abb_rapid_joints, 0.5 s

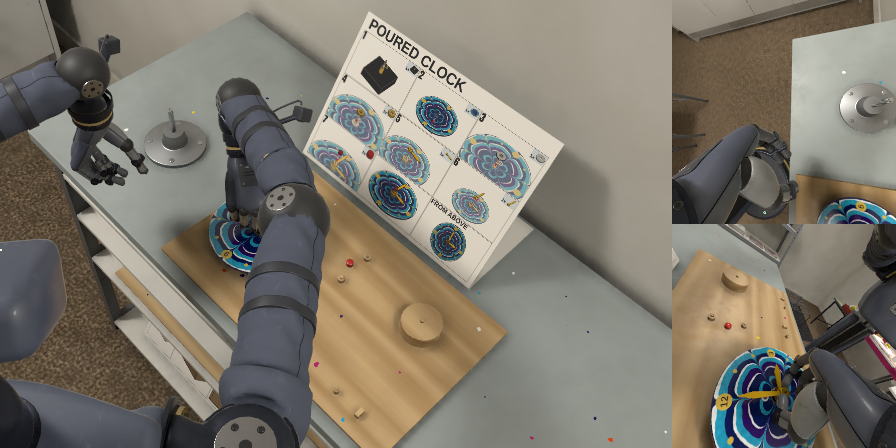R joints 89 7 -115 34 117 -114 -169, 578 -179 54, -3 -1 -100, -97 -26 3, 3, tips 18 33 106, 19 58 108, 6 45 63, -10 43 56, -22 42 51. L joints 88 17 -81 72 84 -99 139, 599 37 147, -5 -57 -82, -7 -81 58, 32, tips 15 -23 124, 24 -70 125, 6 -70 125, -10 -41 66, -22 -39 60. Torso joints 632. Base. Camera -191 -281 1112, 60 -2 -80, 5 -100 6
T_ROB_R: MoveAbsJ [88.9,6.8,-114.8,34.3,117.2,-113.6,-169.3], vmax, fine, tool0;
T_ROB_R: g_MoveTo 3.4;
T_ROB_R: Set_thumb [17.8,33.1,106.4];
T_ROB_R: Set_index [19.1,58.5,108.2];
T_ROB_R: Set_middle [6.5,44.5,63.4];
T_ROB_R: Set_ring [-10.1,43.2,56.1];
T_ROB_R: Set_little [-22.0,41.6,50.8];
T_ROB_L: MoveAbsJ [88.1,17.1,-80.5,71.9,84.5,-99.4,139.4], vmax, fine, tool0;
T_ROB_L: g_MoveTo 32.4;
T_ROB_L: Set_thumb [14.6,-22.6,124.0];
T_ROB_L: Set_index [23.6,-69.8,125.0];
T_ROB_L: Set_middle [6.2,-70.3,125.3];
T_ROB_L: Set_ring [-10.1,-40.7,65.9];
T_ROB_L: Set_little [-21.5,-39.4,59.5];
Set_torso [632.1];
Set_base [0.0,0.0,0.0];

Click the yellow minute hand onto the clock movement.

T_ROB_R: MoveAbsJ [88.5,6.6,-114.7,33.8,116.9,-113.5,-169.6], vmax, fine, tool0;
T_ROB_R: g_MoveTo 3.9;
T_ROB_R: Set_thumb [17.8,32.2,106.2];
T_ROB_R: Set_index [19.0,59.7,108.1];
T_ROB_R: Set_middle [6.5,44.5,64.2];
T_ROB_R: Set_ring [-10.2,43.4,56.0];
T_ROB_R: Set_little [-21.6,41.6,50.7];
T_ROB_L: MoveAbsJ [88.1,17.1,-80.5,71.8,84.5,-99.4,139.4], vmax, fine, tool0;
T_ROB_L: g_MoveTo 32.3;
T_ROB_L: Set_thumb [14.5,-22.8,124.0];
T_ROB_L: Set_index [23.6,-69.8,124.9];
T_ROB_L: Set_middle [6.2,-69.8,125.2];
T_ROB_L: Set_ring [-10.1,-40.8,65.3];
T_ROB_L: Set_little [-20.9,-39.5,58.9];
